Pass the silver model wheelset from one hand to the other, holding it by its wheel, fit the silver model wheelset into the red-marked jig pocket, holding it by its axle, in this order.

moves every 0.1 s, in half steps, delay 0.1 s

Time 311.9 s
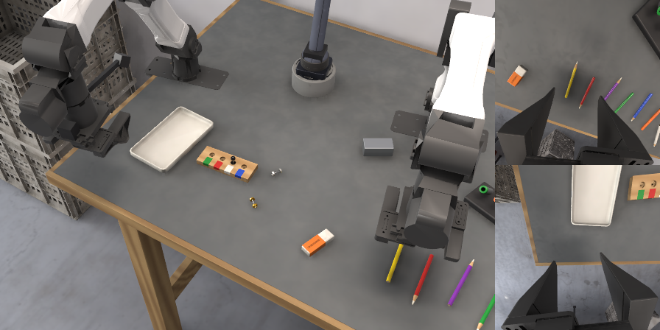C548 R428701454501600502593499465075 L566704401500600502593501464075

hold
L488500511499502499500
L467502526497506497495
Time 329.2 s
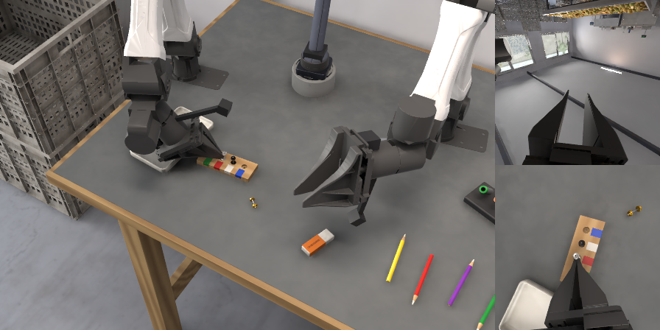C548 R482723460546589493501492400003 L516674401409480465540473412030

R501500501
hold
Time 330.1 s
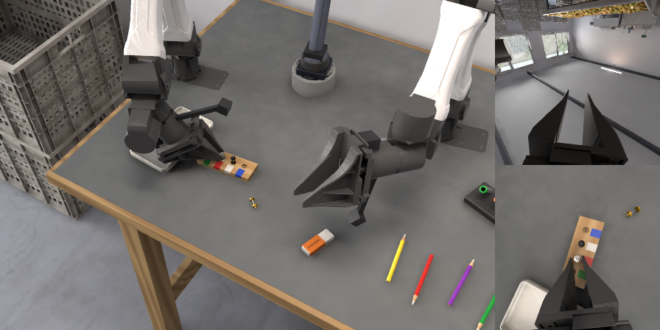C548 R482722460546589492500492400017 L516674401409480465540473412030

R479478500
R473466497
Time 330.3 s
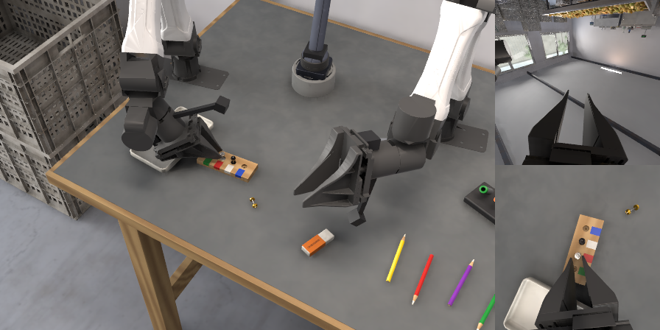C548 R479720461546589493498493400017 L516674401409480465540473412030

R465450494496502501500
R456440493
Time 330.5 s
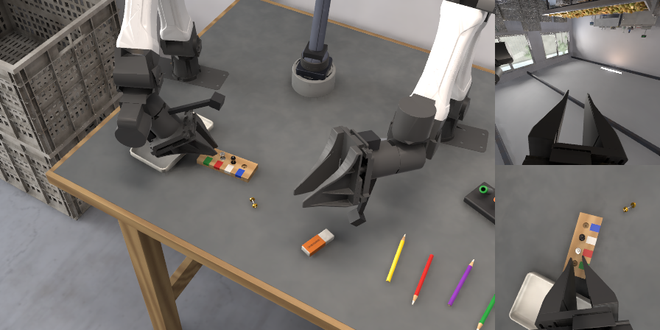C548 R477717461546589493498493400017 L516674401409480465540473412030

R458438495
R466446498
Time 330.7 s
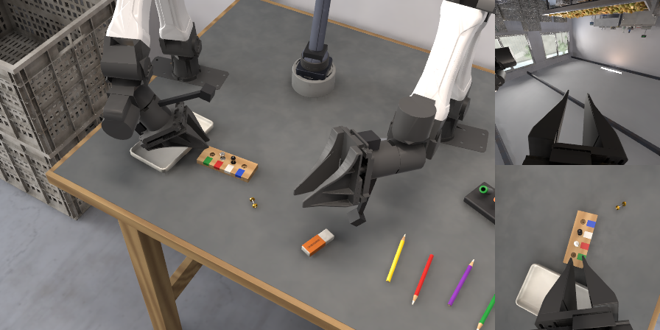C548 R473711460546589492497493400017 L516674401409480465540473412030

R475456498
R479466497
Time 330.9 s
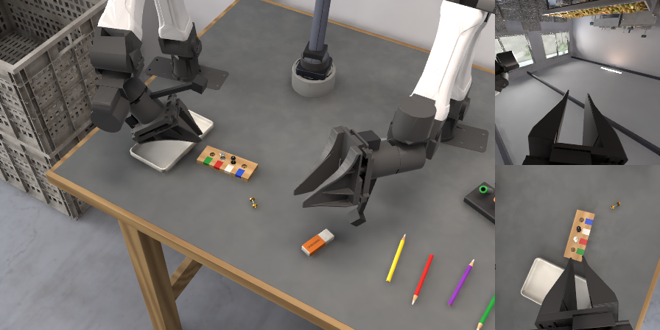C548 R470708460546589492498493400017 L516674401409480465540473412030

R486476496
hold
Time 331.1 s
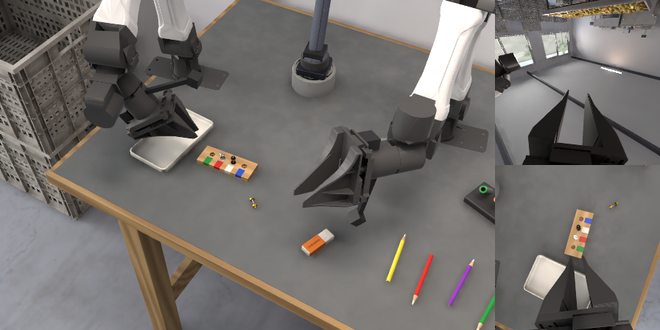C548 R469706460546589492497493400017 L516674401409480465540473412030

hold
hold
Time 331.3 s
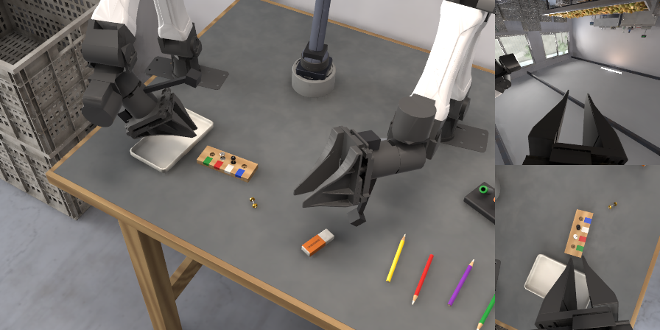C548 R469706460546589492497493400017 L516674401409480465540473412030

hold
hold
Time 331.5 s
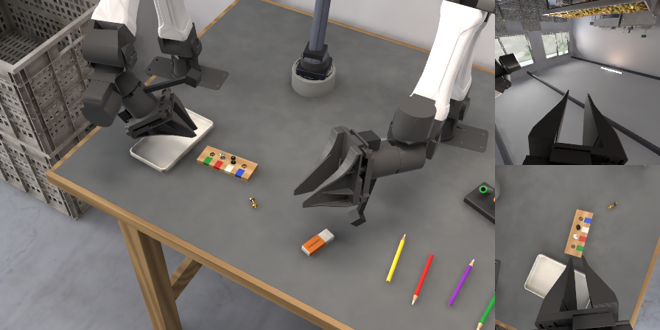C548 R469706460546589492497493400017 L516674401409480465540473412030

hold
hold
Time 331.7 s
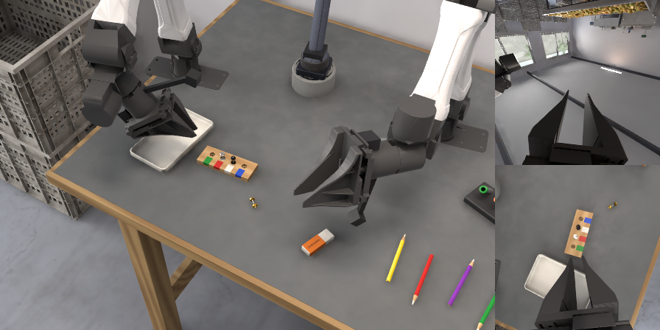C548 R469706460546589492497493400017 L516674401409480465540473412030

hold
hold
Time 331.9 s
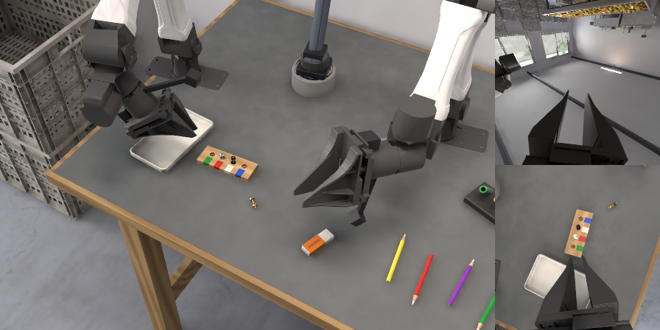C548 R469706460546589492497493400017 L516674401409480465540473412030

done
